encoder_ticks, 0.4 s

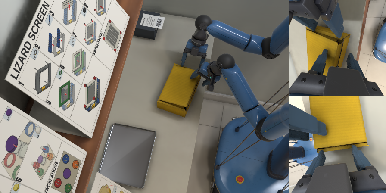R joints 3 7 100 31 -103 -79, 486 -125 952, 7 50 -86, 99 -10 2, 76. L joints -44 3 108 -15 -91 -56, 437 -53 964, 43 -6 -90, -89 12 -43, 56. Torso joints 777. Base. Camera 394 861 2506, 15 -44 -89, -96 -27 -3
2081,2126,3189,2400,881,1148,76,1546,2087,3279,1879,1018,1407,56,777,0,0,2048

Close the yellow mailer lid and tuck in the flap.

2073,2126,3167,2384,893,1146,76,1541,2070,3254,1879,1055,1422,56,776,0,0,2048
